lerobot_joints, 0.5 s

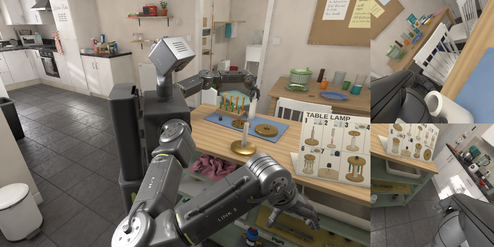R joints -64 60 92 126 90 -81 7, 313 -473 1024, 0 0 -100, 100 0 0, 81, tips 13 -10 103, 18 89 104, 3 90 105, -11 90 102, -24 88 86. L joints 101 42 -115 38 95 -51 23, 695 484 967, 0 0 -100, -91 -41 0, 41, tips 13 -12 105, 20 -66 106, 5 -65 105, -8 -34 55, -18 -33 50. Torso joints 659. Base. Camera 10 -772 1476, 14 88 -45, 99 -16 -1
{"right_j1.pos": -63.7, "right_j2.pos": 60.3, "right_j3.pos": 91.9, "right_j4.pos": 126.4, "right_j5.pos": 90.0, "right_j6.pos": -81.0, "right_j7.pos": 6.8, "right_grip.pos": 100, "right_thumb_x.pos": 12.5, "right_thumb_y.pos": -10.4, "right_thumb_z.pos": 103.3, "right_index_x.pos": 17.8, "right_index_y.pos": 89.0, "right_index_z.pos": 104.3, "right_middle_x.pos": 3.3, "right_middle_y.pos": 89.6, "right_middle_z.pos": 105.3, "right_ring_x.pos": -10.6, "right_ring_y.pos": 89.9, "right_ring_z.pos": 102.2, "right_little_x.pos": -23.7, "right_little_y.pos": 87.8, "right_little_z.pos": 85.8, "left_j1.pos": 101.5, "left_j2.pos": 41.9, "left_j3.pos": -115.4, "left_j4.pos": 38.0, "left_j5.pos": 95.5, "left_j6.pos": -51.3, "left_j7.pos": 22.9, "left_grip.pos": 51, "left_thumb_x.pos": 13.0, "left_thumb_y.pos": -11.6, "left_thumb_z.pos": 104.7, "left_index_x.pos": 19.7, "left_index_y.pos": -65.8, "left_index_z.pos": 105.5, "left_middle_x.pos": 5.3, "left_middle_y.pos": -65.2, "left_middle_z.pos": 105.3, "left_ring_x.pos": -8.4, "left_ring_y.pos": -33.9, "left_ring_z.pos": 55.4, "left_little_x.pos": -17.8, "left_little_y.pos": -32.5, "left_little_z.pos": 50.4, "t1.pos": 659.0, "forward.pos": 0.0, "left.pos": 0.0, "turn_left.pos": 0.0}

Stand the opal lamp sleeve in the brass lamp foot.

{"right_j1.pos": -63.7, "right_j2.pos": 60.3, "right_j3.pos": 92.0, "right_j4.pos": 126.4, "right_j5.pos": 90.0, "right_j6.pos": -81.0, "right_j7.pos": 6.8, "right_grip.pos": 100, "right_thumb_x.pos": 12.5, "right_thumb_y.pos": -10.3, "right_thumb_z.pos": 103.3, "right_index_x.pos": 17.8, "right_index_y.pos": 89.0, "right_index_z.pos": 104.3, "right_middle_x.pos": 3.3, "right_middle_y.pos": 89.6, "right_middle_z.pos": 105.3, "right_ring_x.pos": -10.6, "right_ring_y.pos": 89.9, "right_ring_z.pos": 102.2, "right_little_x.pos": -23.7, "right_little_y.pos": 87.8, "right_little_z.pos": 85.8, "left_j1.pos": 102.7, "left_j2.pos": 42.0, "left_j3.pos": -115.1, "left_j4.pos": 38.2, "left_j5.pos": 95.3, "left_j6.pos": -52.6, "left_j7.pos": 22.7, "left_grip.pos": 27, "left_thumb_x.pos": 13.0, "left_thumb_y.pos": -24.9, "left_thumb_z.pos": 102.9, "left_index_x.pos": 19.9, "left_index_y.pos": -58.0, "left_index_z.pos": 104.7, "left_middle_x.pos": 5.3, "left_middle_y.pos": -57.7, "left_middle_z.pos": 104.5, "left_ring_x.pos": -8.4, "left_ring_y.pos": -33.9, "left_ring_z.pos": 53.4, "left_little_x.pos": -17.8, "left_little_y.pos": -32.5, "left_little_z.pos": 48.4, "t1.pos": 659.0, "forward.pos": 0.0, "left.pos": 0.0, "turn_left.pos": 0.0}
